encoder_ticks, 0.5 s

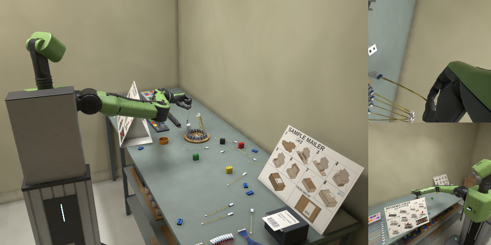R joints 0 72 83 -77 23, 373 -756 188, -48 -73 -49, 79 -60 13, 0, tips 17 39 106, 19 51 108, 7 43 71, -10 40 63. Torso joints 663. Base. Camera -1383 -164 913, 87 -27 -41, -30 -95 -1
2051,2867,2988,1168,2306,0,17,39,106,19,51,108,7,43,71,-10,40,63,663,0,0,2048

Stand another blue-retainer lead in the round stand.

1952,2923,2958,1275,2376,0,18,40,106,19,50,107,7,43,71,-10,40,63,663,0,0,2048
